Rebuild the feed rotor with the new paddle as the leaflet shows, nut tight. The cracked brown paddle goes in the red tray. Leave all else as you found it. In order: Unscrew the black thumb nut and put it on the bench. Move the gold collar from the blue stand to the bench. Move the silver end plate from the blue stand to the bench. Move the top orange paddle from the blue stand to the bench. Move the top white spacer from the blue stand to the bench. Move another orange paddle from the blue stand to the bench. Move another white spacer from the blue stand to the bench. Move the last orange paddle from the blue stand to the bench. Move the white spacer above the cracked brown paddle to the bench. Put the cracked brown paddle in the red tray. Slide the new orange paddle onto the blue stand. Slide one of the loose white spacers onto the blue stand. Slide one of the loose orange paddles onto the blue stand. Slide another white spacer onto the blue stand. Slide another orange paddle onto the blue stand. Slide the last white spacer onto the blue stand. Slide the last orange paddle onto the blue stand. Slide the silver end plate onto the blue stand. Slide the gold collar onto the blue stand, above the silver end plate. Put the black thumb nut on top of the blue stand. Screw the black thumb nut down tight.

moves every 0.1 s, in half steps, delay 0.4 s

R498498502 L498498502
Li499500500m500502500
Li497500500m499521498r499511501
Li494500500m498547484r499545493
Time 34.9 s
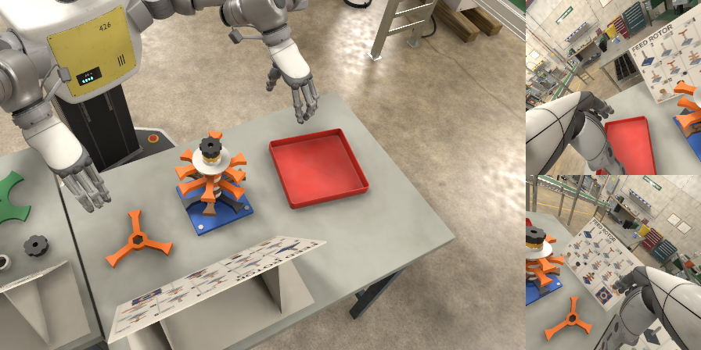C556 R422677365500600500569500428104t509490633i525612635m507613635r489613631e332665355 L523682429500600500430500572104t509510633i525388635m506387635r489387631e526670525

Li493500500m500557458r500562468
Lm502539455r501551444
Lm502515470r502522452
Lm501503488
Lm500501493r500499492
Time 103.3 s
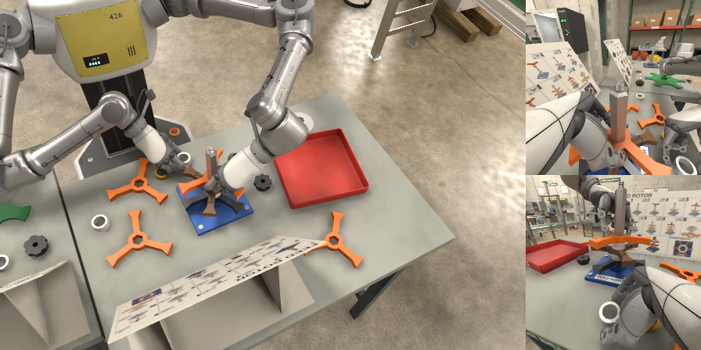C556 R455741426548584526548500412035t513516634i516585635m507547580r489544571e349715387 L482715395454584529552500585024t514479634i517424636m507453576r489456567e528663487

R487418435500490500500 L498422502t502478495m500500497r500499497e487468494
R492418432500488500500 L496422503t501478495i504523493m500500497
R498420432502488500500 L496424503t501478495m500499497r500499498e490490489
R516426427502488498500 L501422504t501478495e490490489
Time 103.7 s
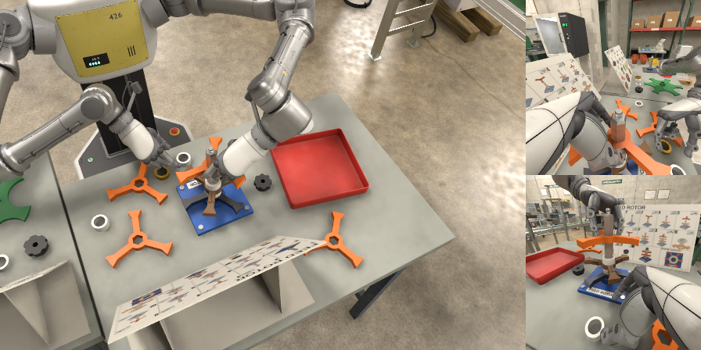C556 R450726417547584527551500414035t513516634i516585635m507547580r489544571e340704384 L483700395454584528552500585024t514479634i515424636m507453572r489455563e527656488

R534440430500486498500 L506430511500502500500t501478495m500499499r500499499e491486491
R561474445500486500500 L523462535500506502500t501477495e504492516
R583508462500488500500 L543498562500510502500t501477495
R596532478500490498500 L554526577500512500500t501477495
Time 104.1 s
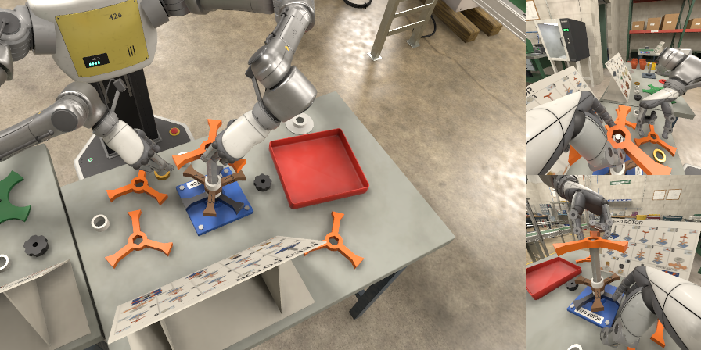C556 R452707400544584533559500420035t513516634i516585635m507547580r489544571e334693382 L483681396454584528552500585025t514479634i516424635m507452568r489454560e525651488

R590542493498492498500 L548544580500514500500t501477495
R569548504498494498500 L533562574500516500500t501477495e527528547
R548550513 L518574568500516500500t501477495
R531548518 L507584562502514500500t501477495
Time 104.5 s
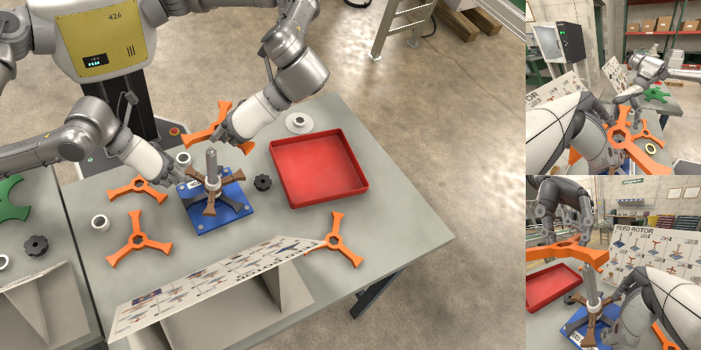C556 R470709392540584537567501426035t513516634i516585635m507547580r489544571e348694382 L492682409456584531558500581025t514479634i516424635m507452568r489454560e529652497

R519540519 L500588557502514500500t501477495
R508520513 L496590553502514500500t501477495
R501504504 L491590550500514500500t501477495e511532521
R498500502 L489590548500512500500t501477495
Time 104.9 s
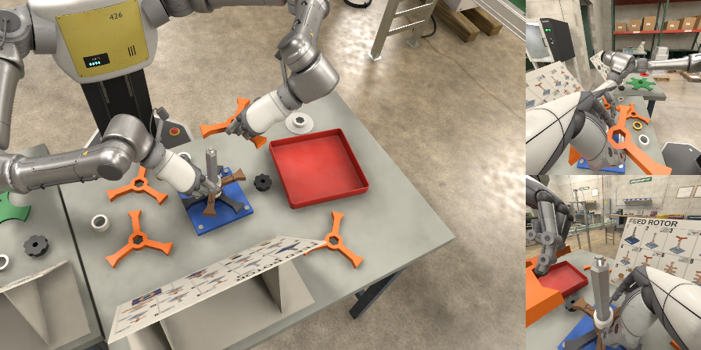C556 R480720395539584538569501427035t513516634i516585635m507547580r489544571e358700384 L496699423459584536567500574025t514479634i516424635m507452568r489454560e535658508

L488590546500512500500t501477495
L490588544500512500500t501477495
L492586542500512500500t501477495e507536503
R496498501e503510504 L492578529t501477495e502530498
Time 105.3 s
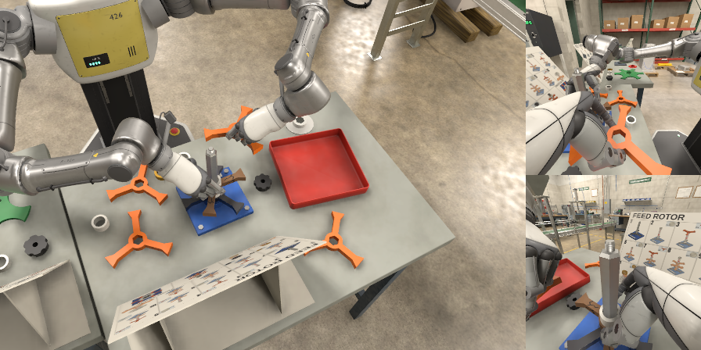C556 R481721396540584537568500427035t513516634i516585635m507547580r489544571e359701385 L494720434463584540574500568025t514479634i516424635m507452568r489454560e538666514

L494564515t501477495
L495544505500502498500t501477495
L496526503t501477495i503522494
L498512500t501477495
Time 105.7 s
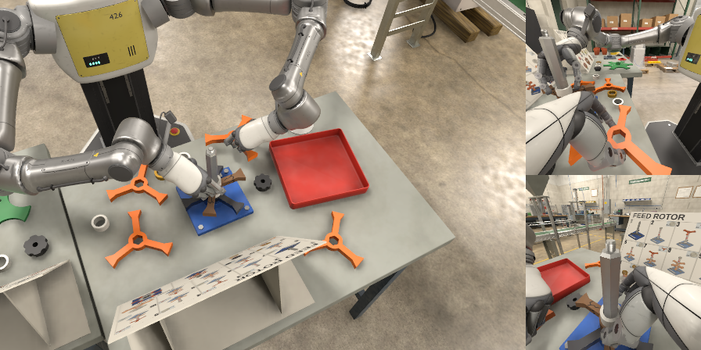C556 R481721396540584537568500427035t513516634i516585635m507547580r489544571e359702385 L493736441465584542578501563025t514479634i516424635m507452568r489454560e540673517

Lt501477495
Lt501477495
Lt501477495
Rt500501500i500498500 Lt501483497i502517496
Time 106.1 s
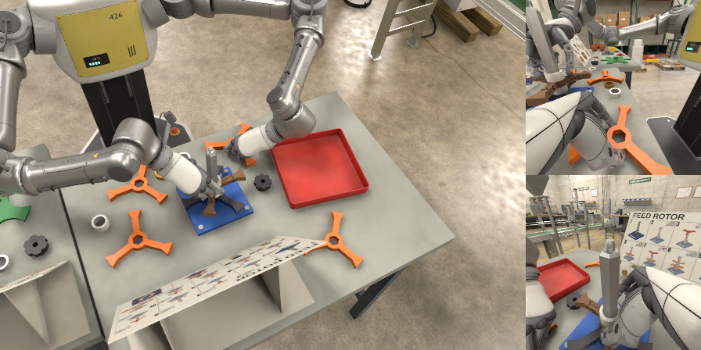C556 R481721396540584537568500427035t513516634i516585635m507547580r489544571e359702385 L493743441466584543579500562025t514479634i517424636m507452568r489454560e540676516

Rt501504500i500495500 Lt500494499i500506499
R498500500i500495500 L498498500t500501500i500499500
Rt501504500i500495500
Rt501503500i500495500 Lt500501500
Rt501503500i500495500 Lt500501500i501500500
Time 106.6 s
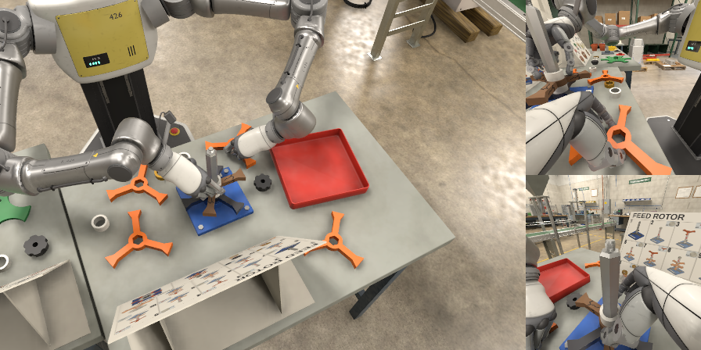C556 R481721396540584537568500427031t513518634i516582636m507547580r489544571e359702385 L493743441466584543578500562026t514479634i516423636m507452568r489454560e540676516

Rt501504500i500495500 Lt499504500i500498500
Rt501504500i500495500 Lt499507500i500493500m500501504r500501503
Rt500502500i500496499 L500494500t499510500i500490500m500501506r500501506
Rt500510498i501489497m500500498r500500498 L506476489500498500500t499509500i500494500m500500506r500501506
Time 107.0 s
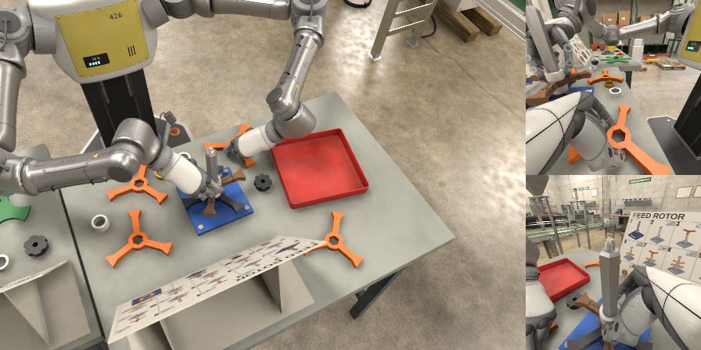C556 R481722396540584537568500427025t514521634i517577636m507547580r489544571e359702385 L493743441466584543579500562028t514480634i517421636m507452568r489454560e540676516

Rt501519496i502482495m500500496r500500497 L511454478500496498500t500503500m500500507r500501506
Rt502522495i503480494r500500497 L510440474495486493500t501498500m500500506r500501505
R496494503t502522495i503479494m500500497r500500497 L506436473492476489500t501496500r500501504e498460516
R496472503t502522495m500500497r500500497 L501444478490470485500m500500502r500501502e498454527
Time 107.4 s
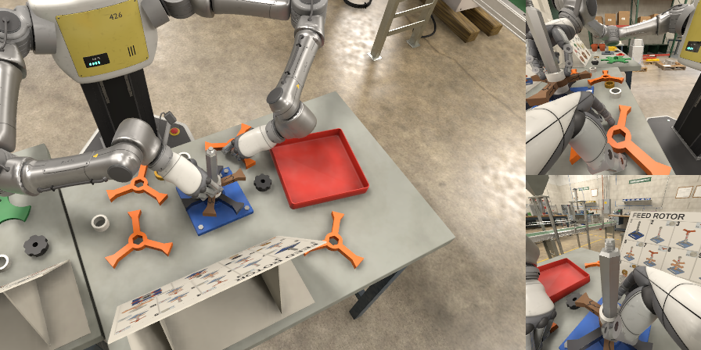C556 R481722396540584537568500427022t514523634i517574635m507547579r489544570e359702385 L495740439466584542578500563042t512490634i517412636m507452574r489455566e540676515

R498446502t501522495m500500497r500500497 L497454482490468485500
R498430502t501522495m500500497r500501497 L494460485490466485500t500499500
R498424500t502522495m500500497r500501497 L492464485488466488500
R496420501t502522495m500500497r500501497 L491468481490466489500
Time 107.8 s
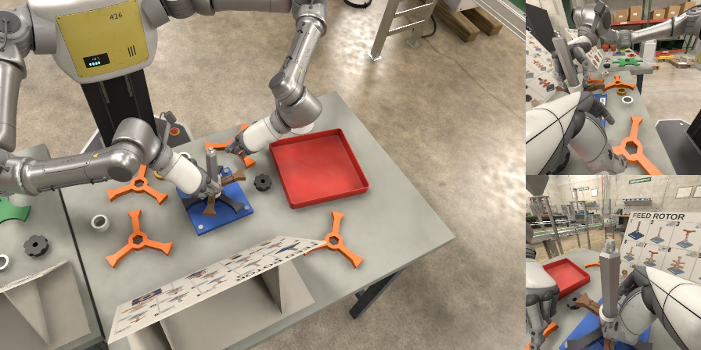C556 R481720396540584537568500427021t514523634i517573635m507547575r489544566e359701385 L496729434467588533567498574038t512487634i517412636m507453579r489456571e539667519

R496420501t502522495m500500497 L491472479493464493500
R496422501t502522495m500501497r500501498 L490476473493464497500
R498422500t502522495 L490480471494464499500
R498422500t502522495r500501499 L489484469494464501500e496482499
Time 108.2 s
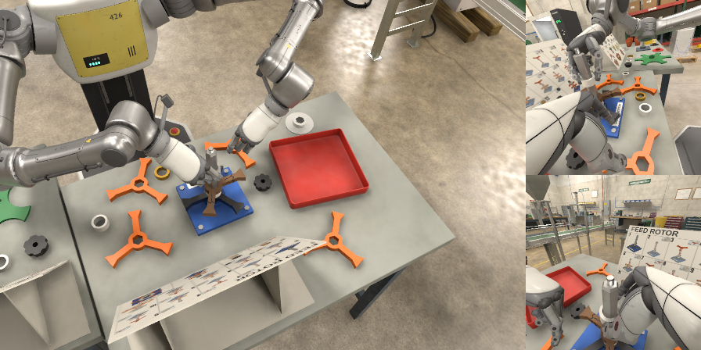C556 R481704396540584537568500427021t514524634i517574635m507547571r489545562e362692384 L495722429469593519547498588037t513486634i517412636m507453580r489457571e539660527

R494426501t502522495 L489488469495464505500e495484493
R474446502t502522495 L489492467497464508500
R449474499t502522495 L489496465497464510500
R427514498t502522495 L487498464497464510500
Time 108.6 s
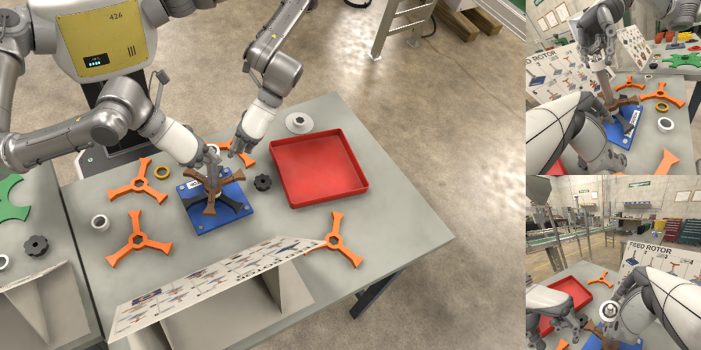C556 R481687395540584537568500427021t514524634i517574635m507548568r489546560e364681384 L494718423466594506521501598037t513486634i517412636m507453580r489457571e538656528

R413546498t502522495 L487500464498464512500
R409560499t501522494e412556492 L489500463498466512500e504512485
R409560499t501522494 L489502463498466512500e504524471
R407562499t501522495 L486504462500466512500
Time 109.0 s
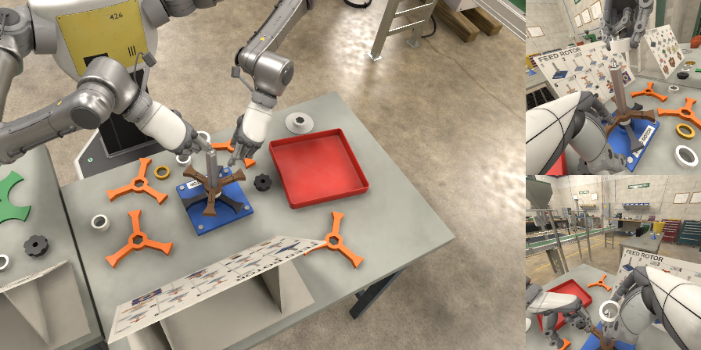C556 R469683395540584537568500427021t514524634i517574635m507548568r489546560e356679383 L491716413458591494491503600037t513486634i517412636m507453580r489457571e537655526

R407562499t501521495 L484510462498466512500
R407564499t501522495 L476522463497470510500
R409562501t501522495 L473532466497476508500
R409562501t501522495 L472536476499486504500
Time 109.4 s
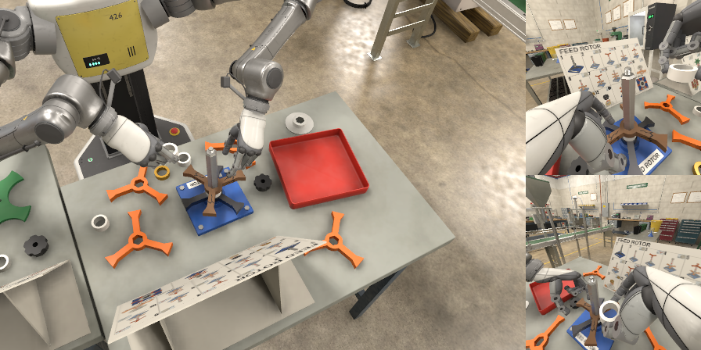C556 R450696395540584536568499427021t514524634i517574635m507548568r489546560e336689382 L489717404453586482466501594037t513486634i517412636m507453580r489457571e538659520

R409562499t501522494 L478534485
R409560499t501522494 L485520494
R409562501t501522494e402528550 L494506501
R409560501t501522495e405528558
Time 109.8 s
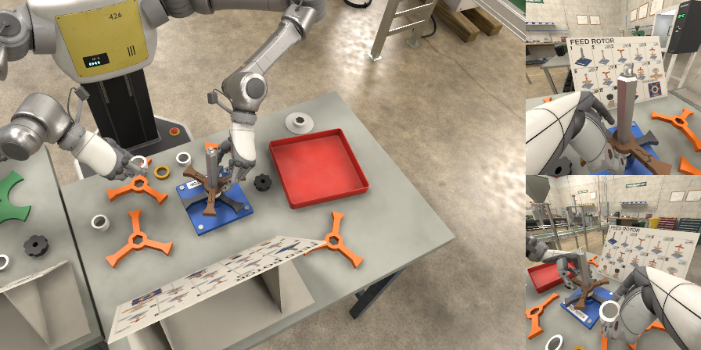C556 R433708394540584537568499427021t514524634i517574635m507548568r489546560e313697387 L484723398452584475453500588037t513486634i517412636m507453580r489457571e538669512

R411560501t501522495e408516562
R413562500t501522495
R419564500t501522494
R443562500t501522494
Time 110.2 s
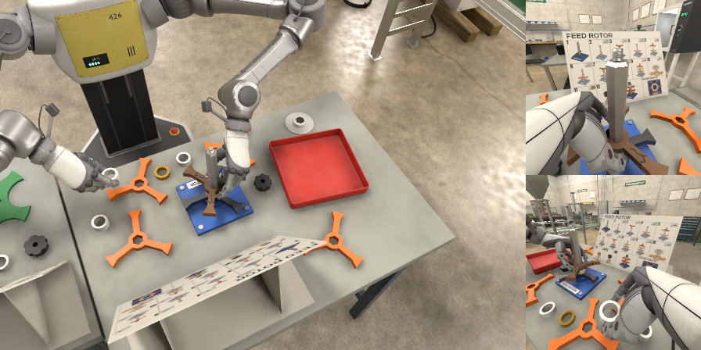C556 R413722394540584537568499427021t514524634i517574635m507548568r489546560e291703398 L482726397452584474453500588037t513486634i517412636m507453580r489457571e538672510

R470562500t501522494
R488548502t501522495
R496530503t501522495
R500512502t501522495
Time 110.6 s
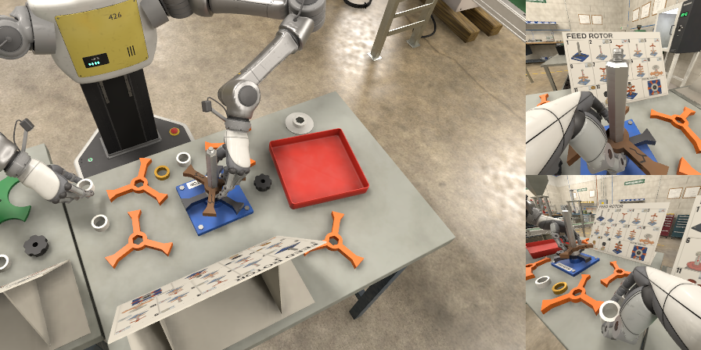C556 R396735394540584537568499427021t514524634i517574635m507548568r489546560e274703412 L482725397452584474453500588037t513486634i517412636m507453580r489457571e538672510

R500502502t501522494
Rt501522494
Rt501522494
Rt501521495
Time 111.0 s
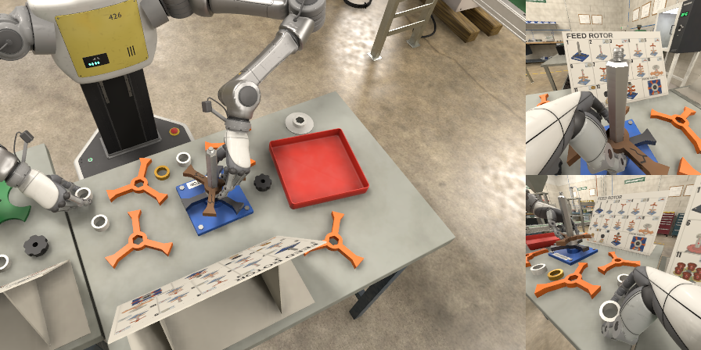C556 R395743393540584537568500427021t514524634i517574635m507548568r489546560e273706414 L482726397452584474453500588037t513486634i517412636m507453580r489457571e538672510

R500498502500498500500t501522495
Rt501522495
Rt501522495 L500498502
Rt501522494
Rt501522494
Rt501522494
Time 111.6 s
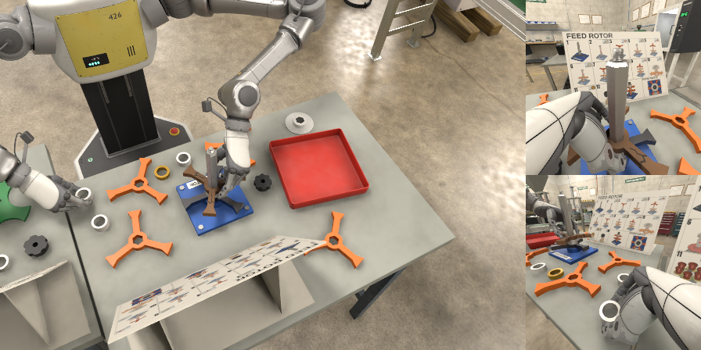C556 R395743393539584538569500428021t514524634i517574635m507548568r489546560e273707414 L482726397452584474453500588037t513486634i517412636m507453580r489457571e538672510

Rt501522495
Rt500511498i501489498 L500500502t500499500i500503499
R498496502t500499500i500499500 Lt501497500i500505499
Ri500501500 L500500502i500505500
Li500505500
Rt500500499i500501500 Lt501498500i500504500
Rt500499500 Lt501497500i500505500
Rt499496500i500505500m500500501r500500501 Li500504500
Rt499493500i500509500m500499506r500498505 Lt501496500i500499500
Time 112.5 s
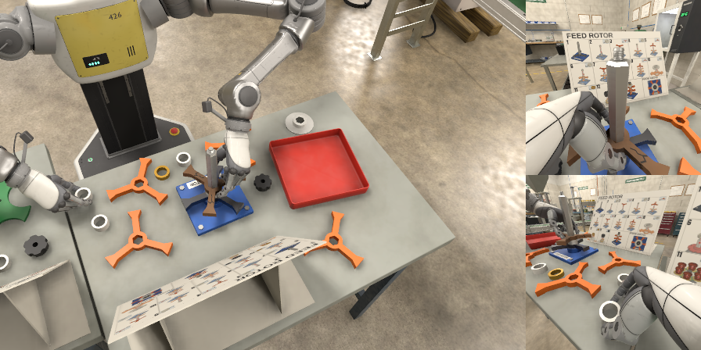C556 R395743393539584538569500428024t514522634i517576636m507548568r489546560e273706414 L483726397452584474453500588032t513483634i517418635m507453580r489457571e538672510

R495486495t499493500i500510500r500499506 Lt501496500
R488464484t499496500m500500507r500499506 Li500505499
R497454468m500500506r500499506 Lt501489498i501514497m500500497r500500498
R527460448m500500505 Lt501481496i502521495r500500497
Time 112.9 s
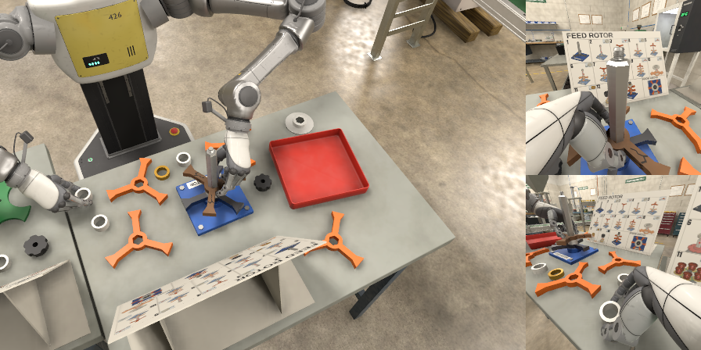C556 R395743393539584538569500428031t513518634i516581636m507548570r489545562e273706414 L483726397452584474453500588028t513481634i517421635m507453580r489457571e538672510

R555472435500498500500r500499503 Lt501479495i502521495m500500497r500500497
R573486433500496500500 Lt501479496i502522495m500500497r500500497
R581494434m500500501 L501484504t501479495i503521495m500500497r500500497
R586496435498498500500 L501462504t501479495m500500497r500500497
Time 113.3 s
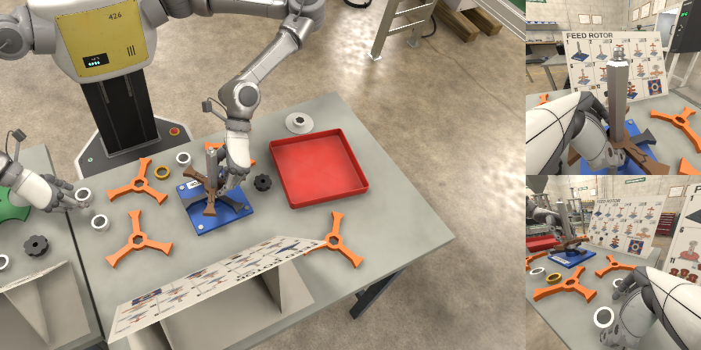C556 R394736388539584538569500428038t513514634i516587636m507547578r489544569e276705410 L482726397452584474453500588025t514479634i516422635m507453578r489457570e538672510

R586496435498498500500 L498440502t501479495m500500497r500499497e494458501
R584498435498498498500 L498426502t501479495m500500497r500499497e492448503
R573498443498498498500 L500422502t501479495m500500497r500499497e490448503
R556498456 L501422504t501479495m500500497e491452507
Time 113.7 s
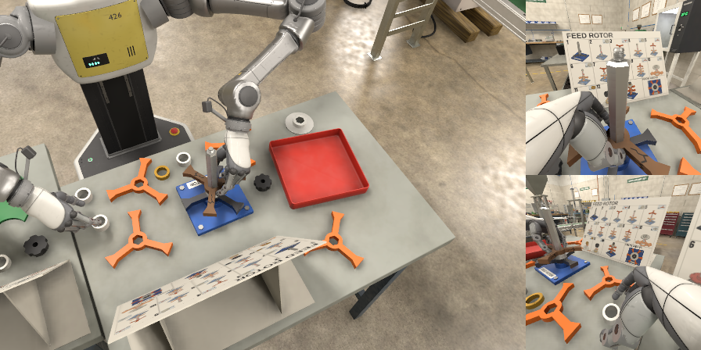C556 R413733371538584540571501430038t513514634i516587636m507547580r489543571e296711398 L483723397452584474453500588025t514478634i517423635m507453574r489457565e538670511

R534498473 L499422504t501479495m500499497r500499498e488454504
R515498490 L498422502t501479495e488456504
R502500500498500500500 L498422502t501479495r500498499e488458502
R498498502 L498422502500500500500t501479495e488462502
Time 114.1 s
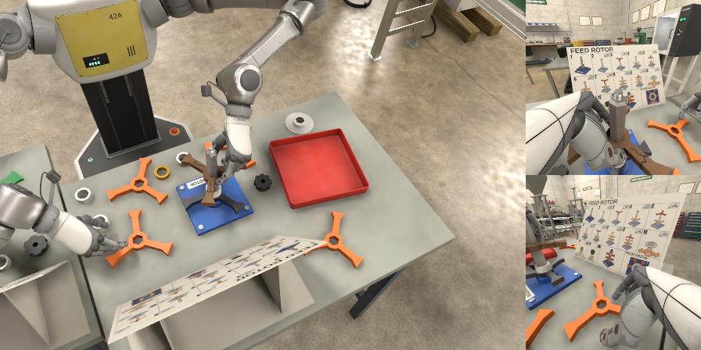C556 R428733359537583541573501432038t513514634i516587636m507547580r489543571e314713390 L483707397452584474453500588024t514478634i517423635m507453570r489455562e536659513

L500424502t501479495e488464502
L503424504t501479495e486464502
L518440512500494500500t501479495
L550476525500486500500t501479495
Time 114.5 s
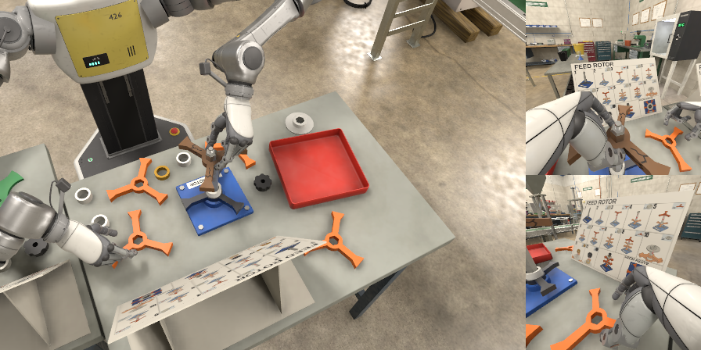C556 R430733357537584540573501432038t513514634i516587636m507547580r489543571e317713389 L483692397452584474453500588025t514478634i517423635m507452568r489454560e534650514

L576512538500482500500t501479495
L585536542500480500500t501479495
L583548541500478500500t501479495
L578554539500478500500t501479495
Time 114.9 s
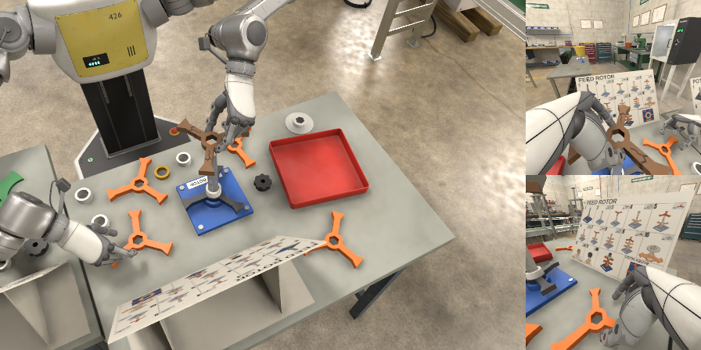C556 R430733357537584540573500432038t513514634i516587636m507547580r489543571e317713389 L486679398453584473450500587025t514478634i517423635m507452568r489453560e533645519

L576556540500478500500t501479495e509524547
L576558540500478498500t501479495e506522544
L576560538500478498500t501479495e505524538
L576562538500478500500t501479495
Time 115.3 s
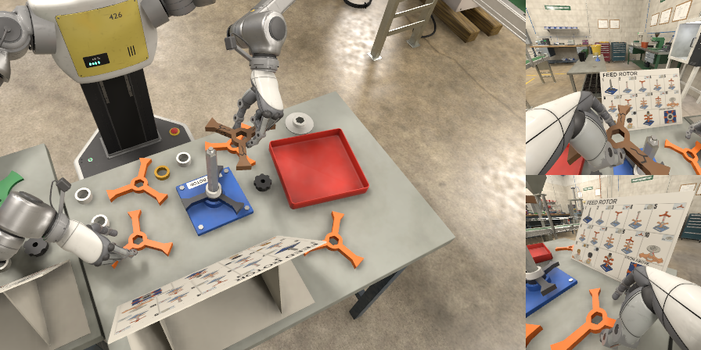C556 R430733357537584540573500432038t513514634i516587636m507547580r489543571e317713389 L504687406457584465437500578025t514478634i517423635m507452568r489453560e536651532

L574560536500478500500t501479495
L572560536500478500500t501479495
L574560538500478500500t501479495
L574560538500478500500t501479495
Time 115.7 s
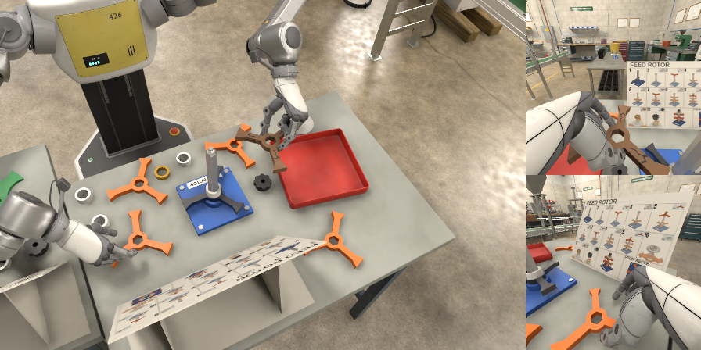C556 R430733357537584540573500432038t513514634i516587636m507547580r489543571e317713389 L521701414464584459425500566025t514478634i517423635m507452568r489453560e537655542

L574560536500478500500t501479495
L574558536500478500500t501479495
L563552531500480500500t501479495e503516504
L548540525500484498500t501479495e502510500
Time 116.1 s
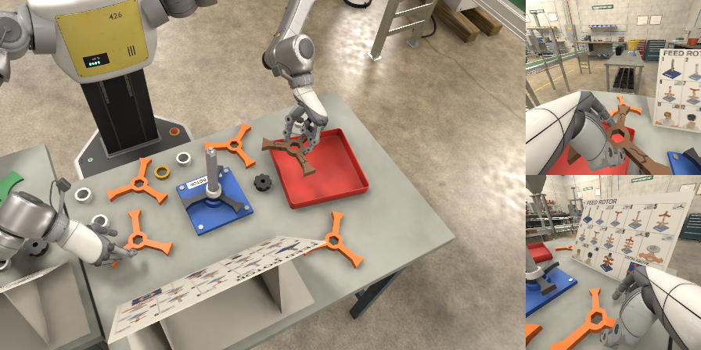C556 R430733357537584540573500432038t513514634i516587636m507547580r489543571e317713389 L540716423472584453414500551025t514478634i517423635m507452568r489453560e538661549

L529522516500490498500t501479495
L511508508t501479495
Lt501479495
Lt501479495
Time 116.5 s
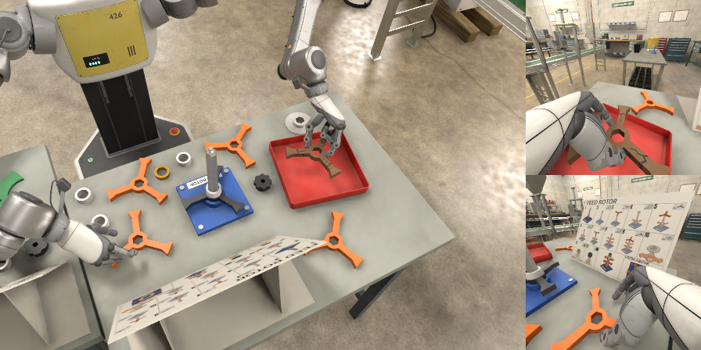C556 R430733357537584540573500432038t513514634i516587636m507547580r489543571e317713389 L555728429479584449408500539025t514478634i517423635m507452568r489453560e538664552

Lt501479495
Lt501479495
Lt501479495
L496496499t501479495
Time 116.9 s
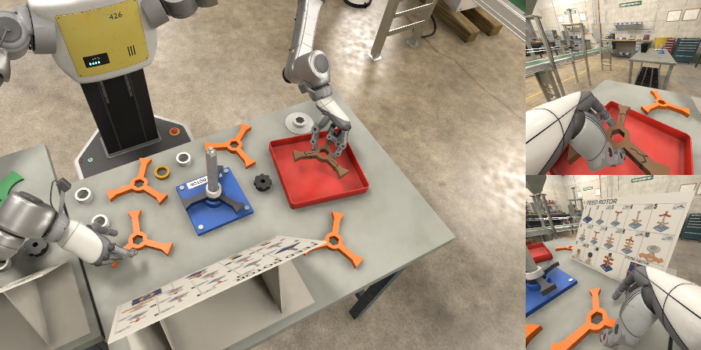C556 R430733357537584540573500432038t513514634i516587636m507547580r489543571e317713389 L556729430480584449407500537025t514478634i517423635m507452568r489453560e538664552

Lt501479495
L496496501t501479495
Lt501479495
Lt501479495
R498502502 L498502502t501479495
R503514508 L498520502t501479495
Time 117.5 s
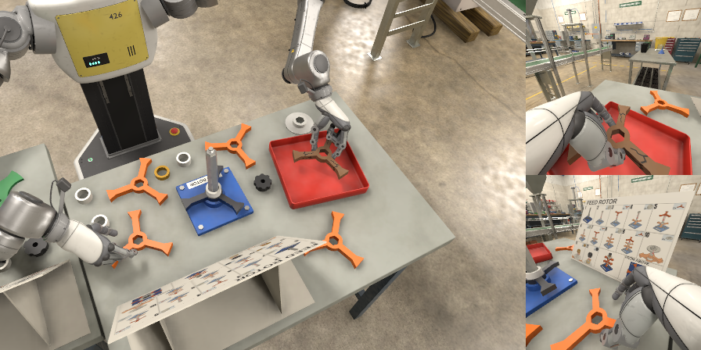C556 R430733357537584540573500432038t513514634i516587636m507547580r489543571e317713389 L556729430480584449407500537025t514478634i517423635m507452568r489453560e538664552

R510526515 L498538500t501479495
R515532518 L500550502t501479495
R515532518 L498550502t501479495
R512528516 L498538502t501479495
R508522513 L498522500t501479495
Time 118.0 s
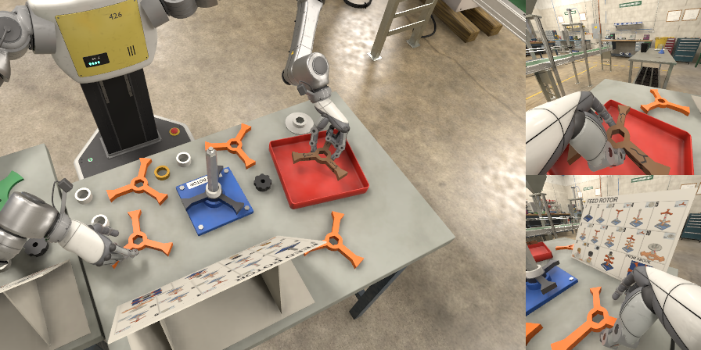C556 R432737359537584540573500432038t513514634i516587636m507547580r489543571e317714390 L556735430480584449407500537025t514478634i517423635m507452568r489453560e538666551

R503512510 L496508501t501479495
Lt501479495
Lt500480495
Lt500480495
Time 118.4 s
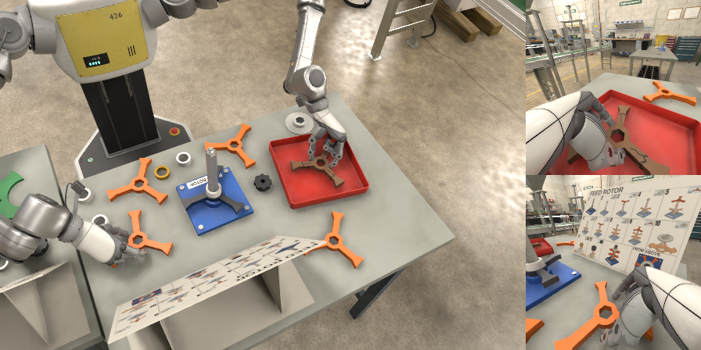C556 R435743362537584540573500432038t513514634i516587636m507547580r489543571e318718391 L556742430480584449407500537025t514478634i517423635m507452568r489453560e539671549

Ri500498500 Lt500480495
Rt501503500i500495500 Lt500480496
R498502500 Lt500480496
Ri500495500 Lt500480496
Ri500495500 Lt500480496
Rt501503500i500494500 Lt500480496
